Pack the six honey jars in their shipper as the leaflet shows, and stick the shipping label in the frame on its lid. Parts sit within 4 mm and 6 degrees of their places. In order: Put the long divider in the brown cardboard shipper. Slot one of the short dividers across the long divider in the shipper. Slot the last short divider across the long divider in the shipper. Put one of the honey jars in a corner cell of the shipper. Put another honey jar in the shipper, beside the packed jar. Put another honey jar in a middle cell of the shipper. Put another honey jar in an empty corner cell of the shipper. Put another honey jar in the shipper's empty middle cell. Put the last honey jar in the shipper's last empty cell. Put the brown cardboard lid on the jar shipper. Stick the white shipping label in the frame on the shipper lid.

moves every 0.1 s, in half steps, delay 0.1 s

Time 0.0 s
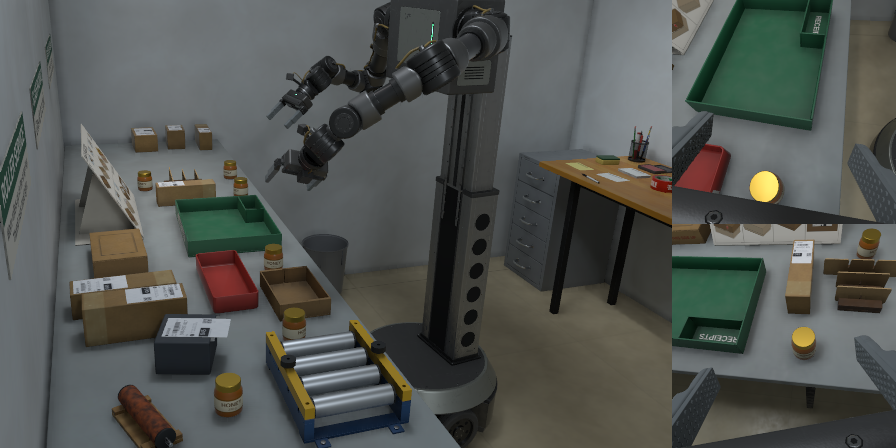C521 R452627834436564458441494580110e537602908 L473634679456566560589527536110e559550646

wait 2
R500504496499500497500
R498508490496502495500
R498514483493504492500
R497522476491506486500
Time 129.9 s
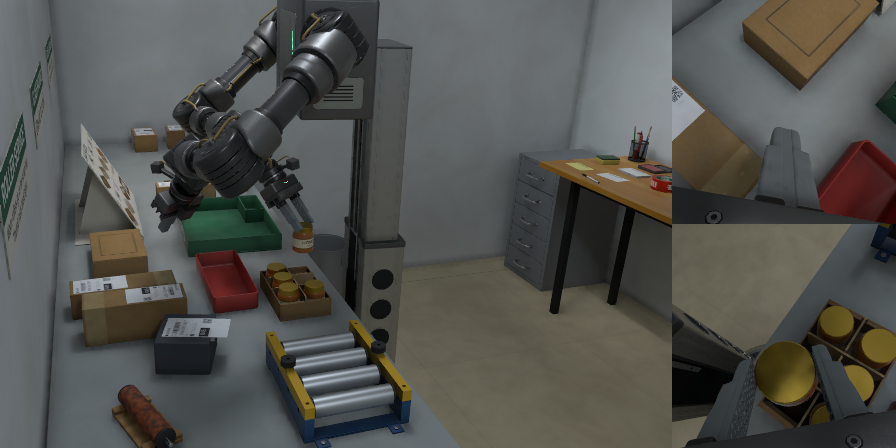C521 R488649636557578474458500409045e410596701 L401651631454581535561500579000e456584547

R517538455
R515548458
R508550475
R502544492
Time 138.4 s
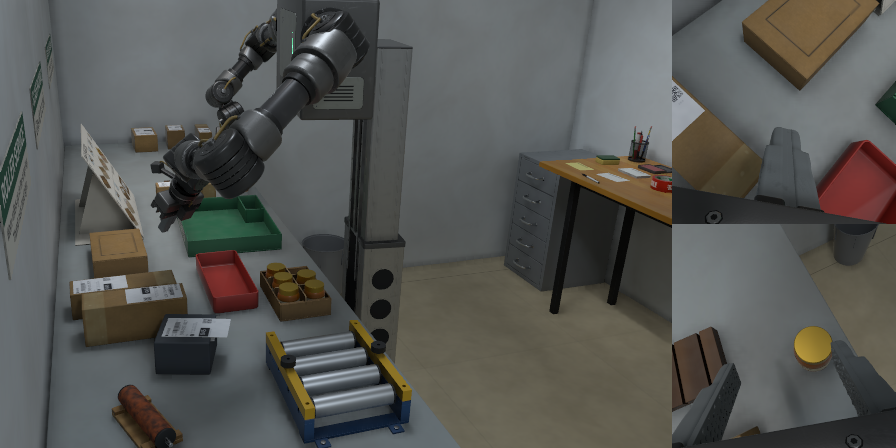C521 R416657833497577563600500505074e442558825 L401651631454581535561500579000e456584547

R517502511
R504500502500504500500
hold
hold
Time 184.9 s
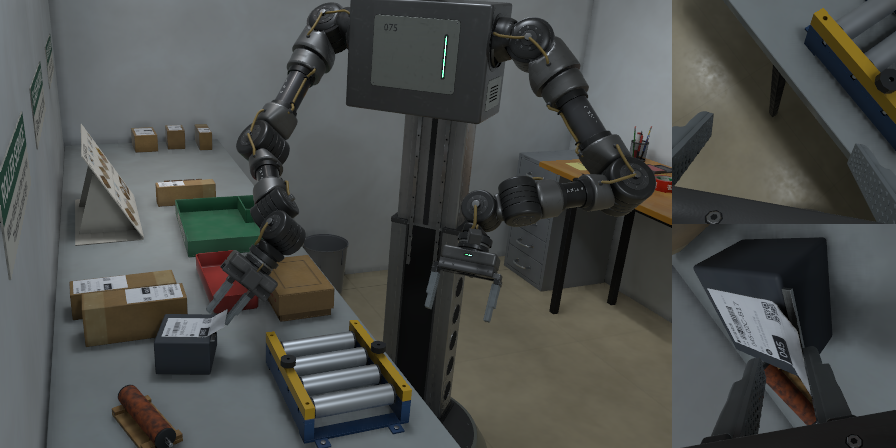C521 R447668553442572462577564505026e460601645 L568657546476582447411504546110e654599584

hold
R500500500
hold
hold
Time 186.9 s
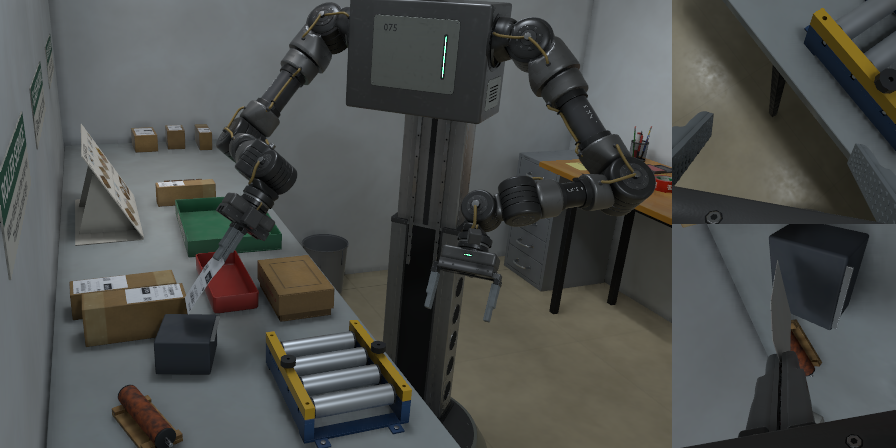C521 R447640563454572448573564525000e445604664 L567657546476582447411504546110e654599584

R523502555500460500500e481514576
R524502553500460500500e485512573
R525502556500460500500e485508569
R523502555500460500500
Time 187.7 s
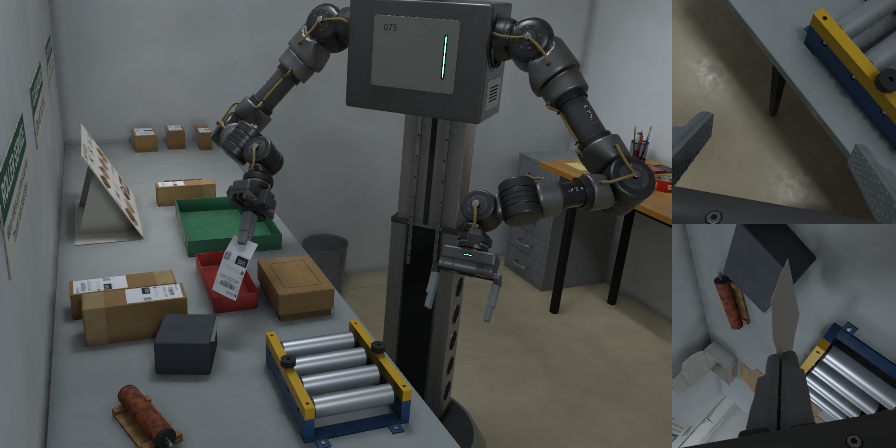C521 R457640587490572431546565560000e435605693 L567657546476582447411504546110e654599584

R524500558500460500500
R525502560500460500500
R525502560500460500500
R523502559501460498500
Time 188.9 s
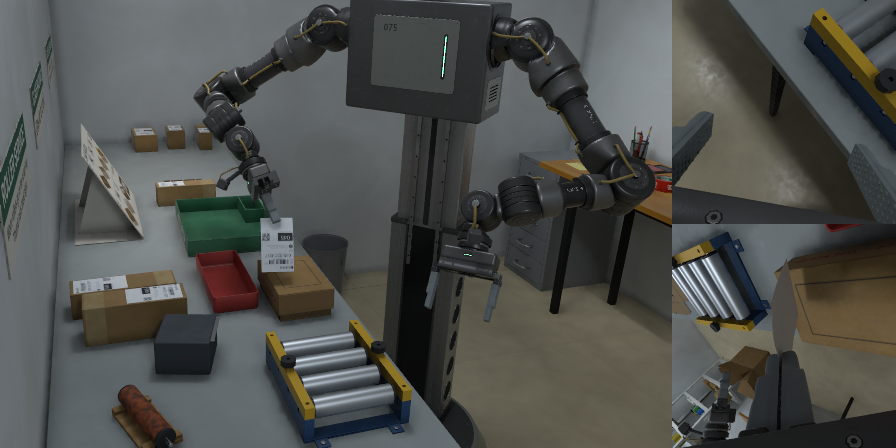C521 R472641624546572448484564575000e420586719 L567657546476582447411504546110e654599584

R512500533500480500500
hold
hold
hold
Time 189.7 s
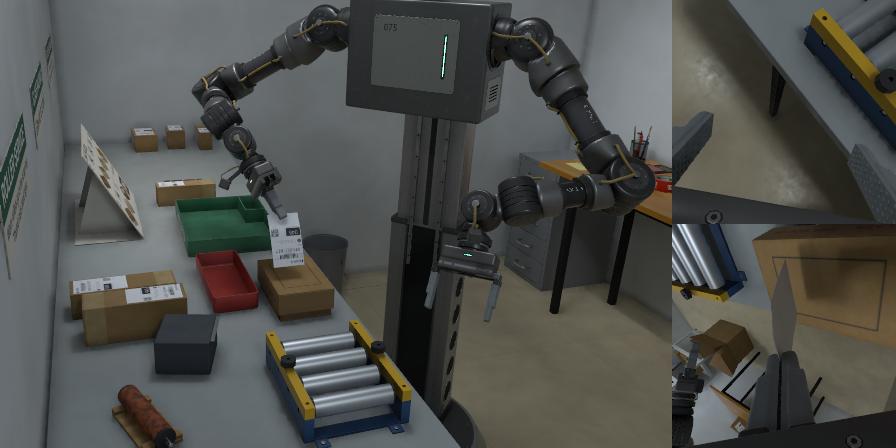C521 R475642630553572455473564572000e419585719 L567657546476582447411504546110e654599584

R539522455
R530526468
R514528487
R500526509
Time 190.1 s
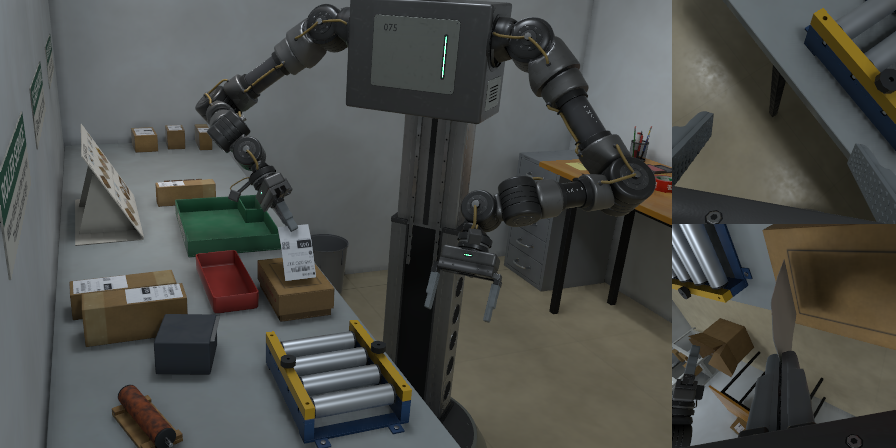C521 R483647622554572456473564572000e424594710 L568657546476582447411504546110e654599584

R492522523
R490522528
R490522528
R491524527
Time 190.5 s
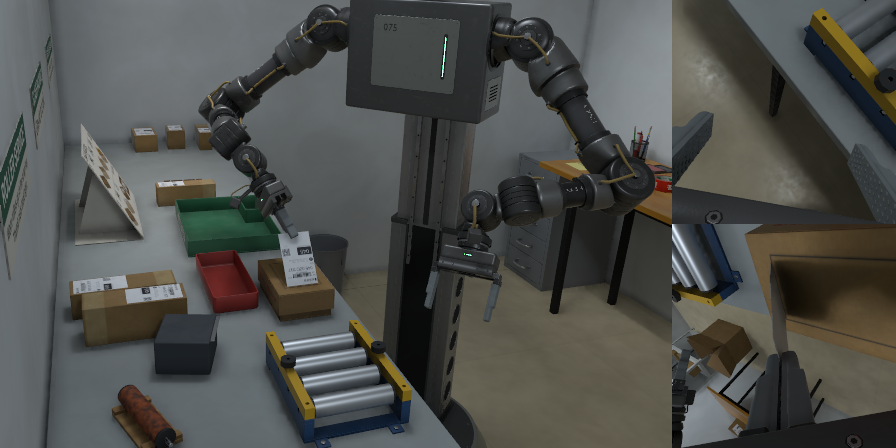C521 R481651625554572456473564572000e425594714 L567657546476582447411504546110e654599584

R490524524
R493526521
R493524517
R496516512
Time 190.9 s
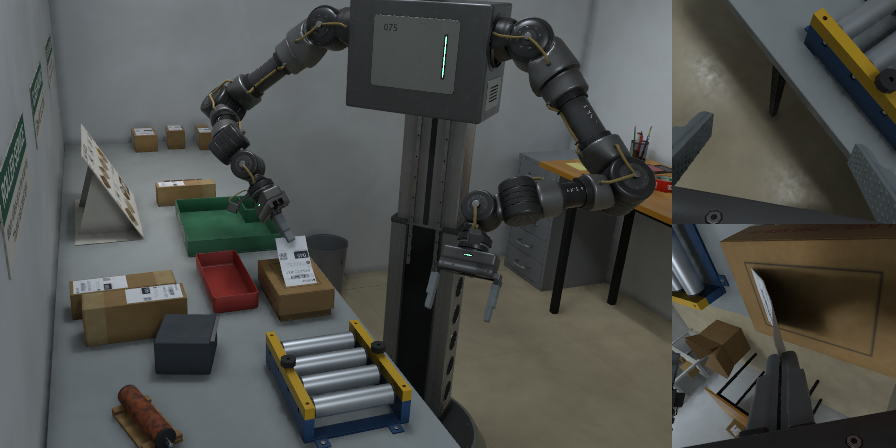C521 R480657630553572456473564572000e425593719 L567657546476582447411504546110e654599584

R498506504
hold
hold
R502508501
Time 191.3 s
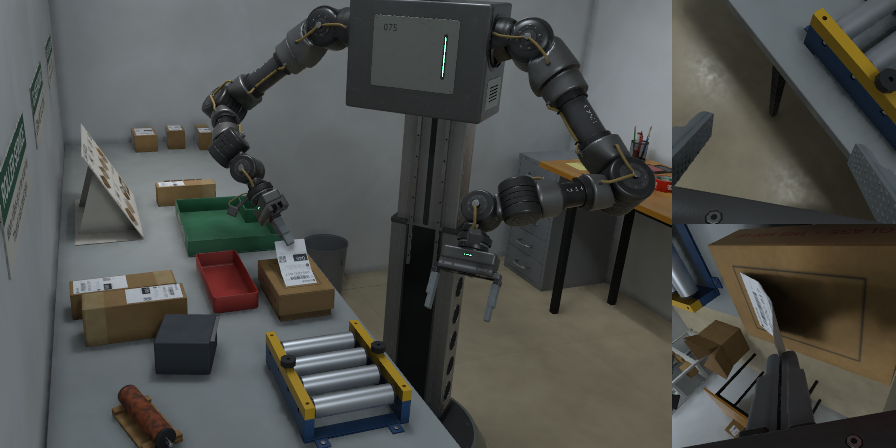C521 R479659632553572456473564572000e426593720 L567657546476582447411504546110e654599584

R501516503500502500500
R502522505
R500522504
R498520504
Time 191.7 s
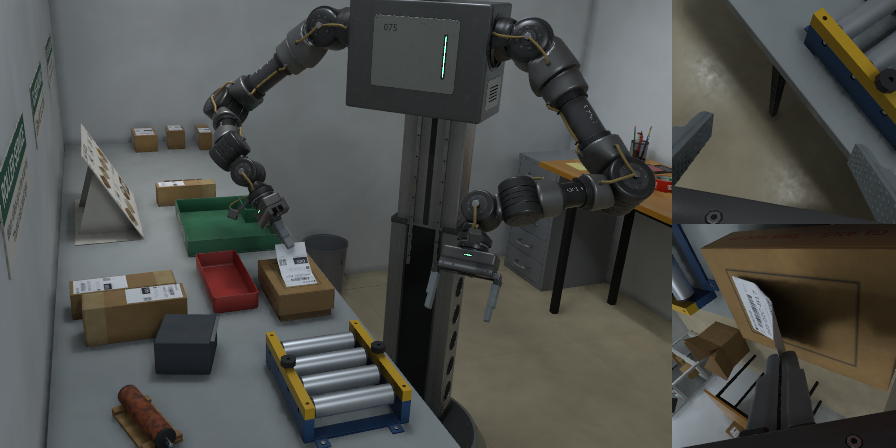C521 R479662632553572455474564572000e427595721 L567657546476582447411504546110e654599584

R498522504
R500520504
R500518504
R501510503
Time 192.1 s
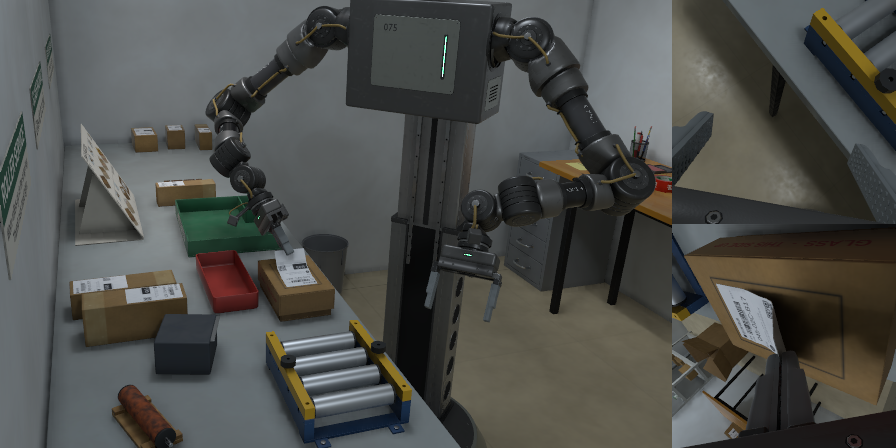C521 R479666633553572455474564572000e428596721 L567657546476582447411504546110e654599584

R500504500
hold
R500500500500500500513
hold
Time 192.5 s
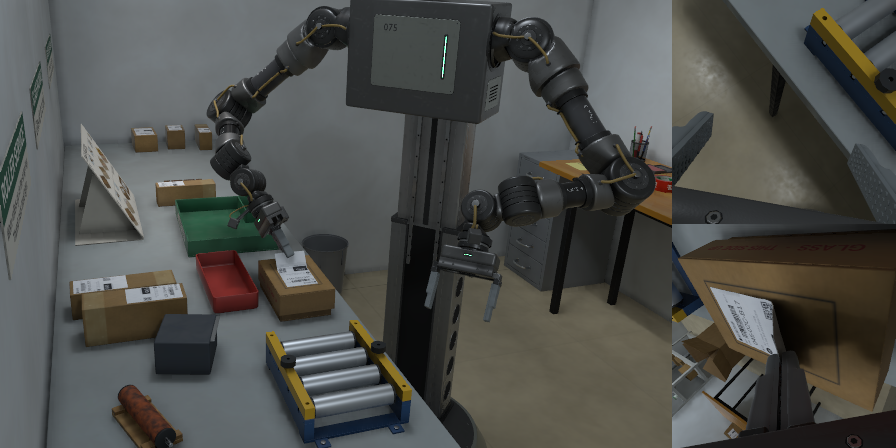C521 R479667633553572455474564572000e429597721 L567657546476582447411504546110e654599584

hold
hold
R499500502
R494498511
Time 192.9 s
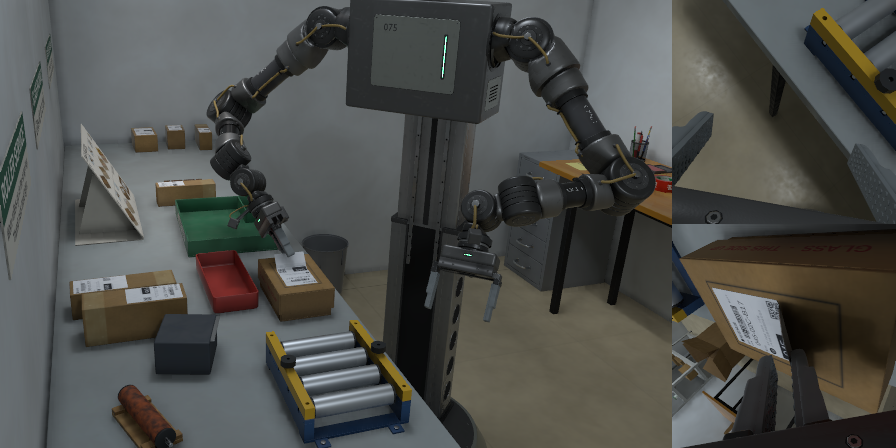C521 R479667633553572455474564572013e429597721 L567657546476582447411504546110e654599584

R491496522
R490496528
R491496531
R491496527
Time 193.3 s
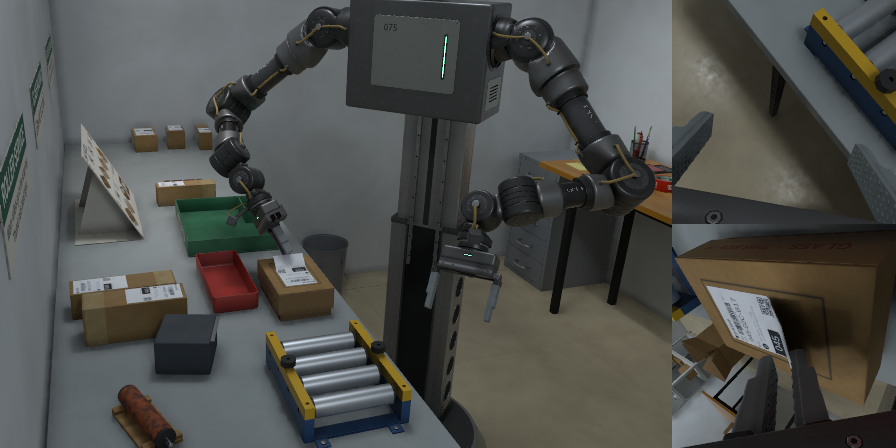C521 R478667637553572455474564572013e427594724 L567657546476582447411504546110e654599584

R492496523
R495498513
hold
hold
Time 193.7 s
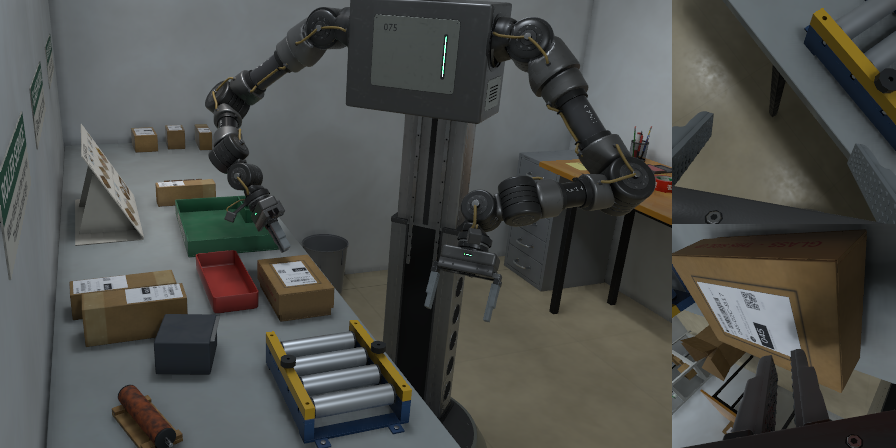C521 R476666642553572455474564572013e426591728 L567657546476582447411504546110e654599584

R506498488499492511500
R514496473495484522500
R518496462492480528500
R520496456492480528500
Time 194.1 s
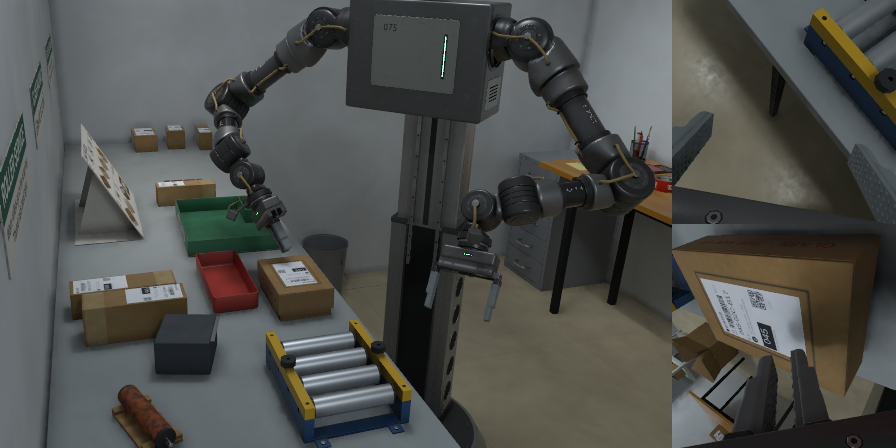C521 R477666639550575457465563569013e426593725 L567657546476582447411504546110e654599584

R524498445493480526500
R528500433495482522500
R532506422497490514500
R532510417
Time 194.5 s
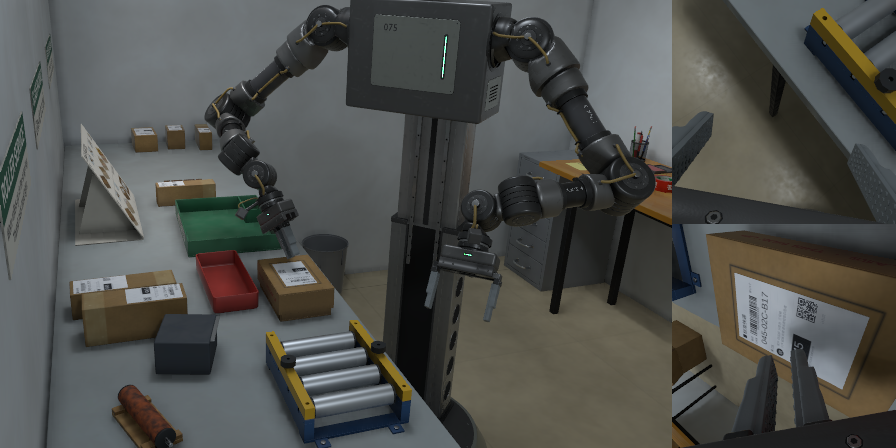C521 R482666628542581459445558560013e429599713 L567657546476582447411504546110e654599584

R528512424
R523514438
R518520457
R509522473
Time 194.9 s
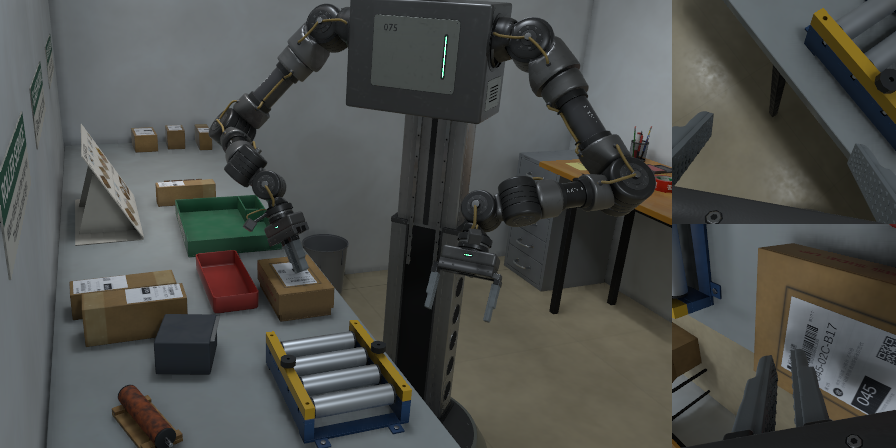C521 R488668612540582459442557559013e435606697 L567657546476582447411504546110e654599584

R504520488500500500500
R501516498
R499510502
hold
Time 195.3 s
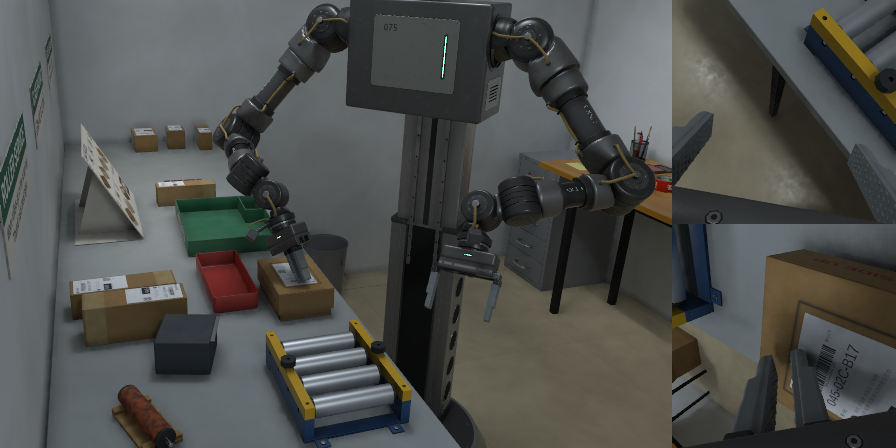C521 R489672609540582459442557558012e437608694 L567657546476582447411504546110e654599584

hold
hold
R496504512
R492504525
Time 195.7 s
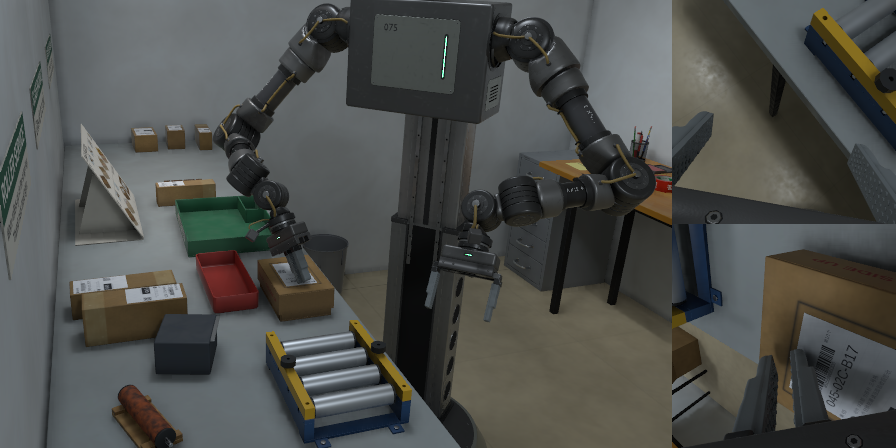C521 R489672609540582459442557558012e437608694 L568657546476582447411504546110e654599584

R484504544
R479504557
R477504562
R477504565
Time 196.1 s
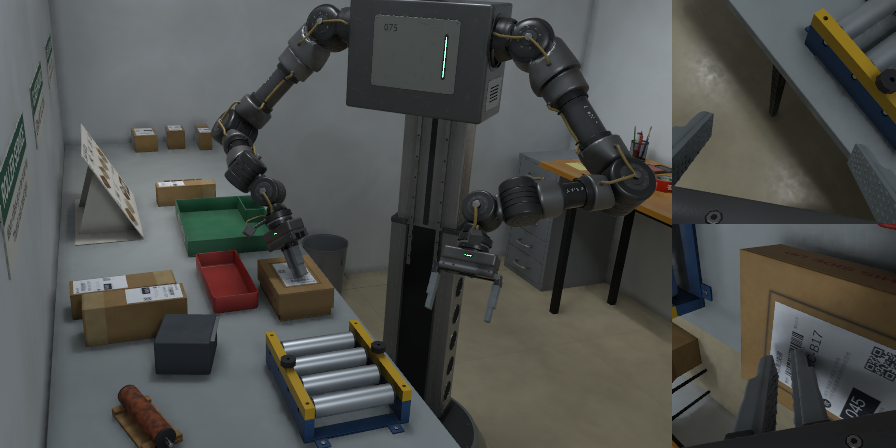C521 R486672618540582458443558558012e434605703 L568657546476582447411504546110e654599584

R478504563
R478504563
R478504563
R478502560
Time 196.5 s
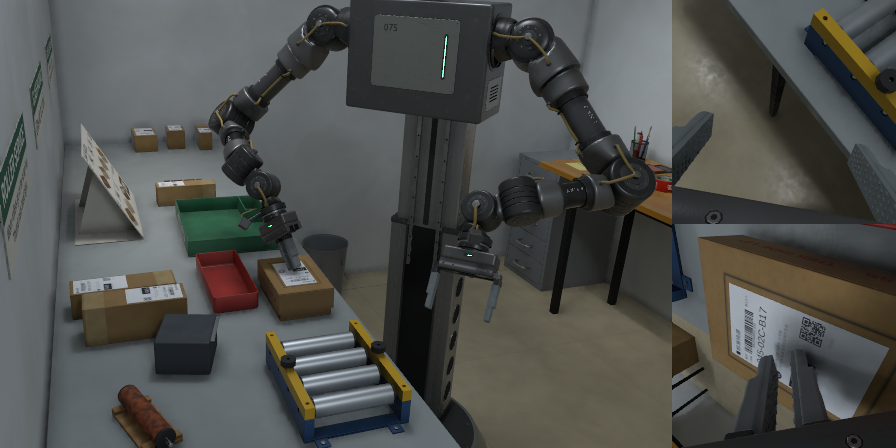C521 R482672629540582459443558558012e431600714 L568657546476582447411504546110e654599584

R481490549
R487474534502500501538
R493454517
R497442510
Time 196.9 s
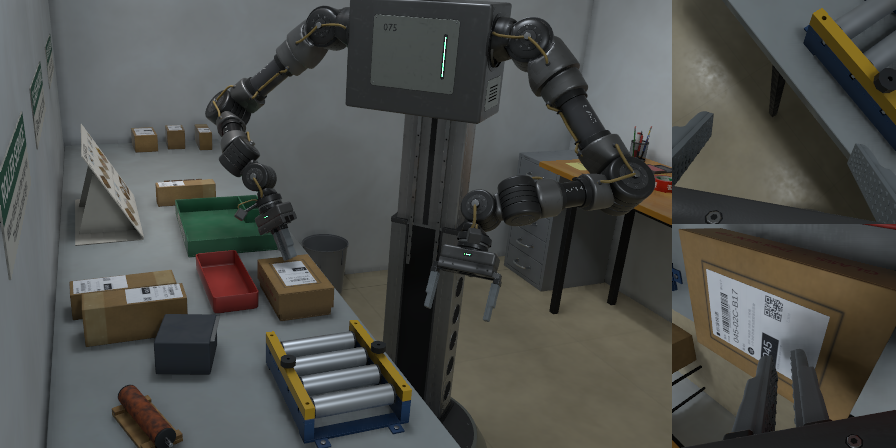C521 R479668637540582459443557559013e428596720 L567657546476582447411504546110e654599584

R498444508
R498452508
R497474505
R500490500
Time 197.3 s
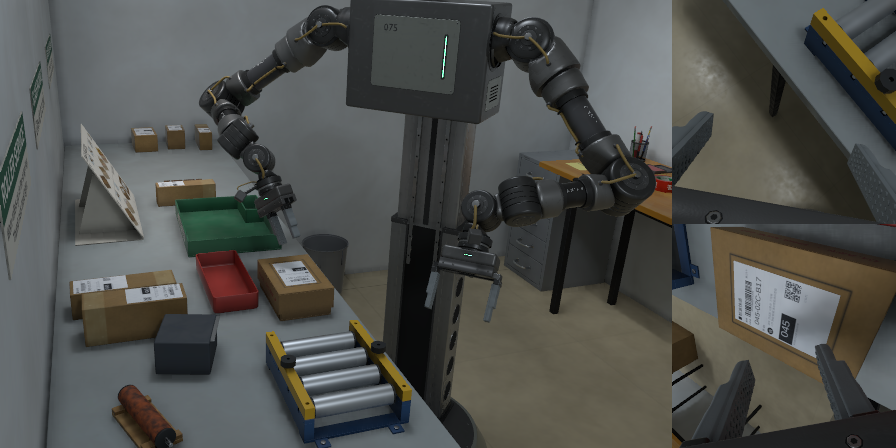C521 R478658638540582459442557559050e423590721 L568657546476582447411504546110e654599584

R500500500
hold
hold
R499498502500498500500
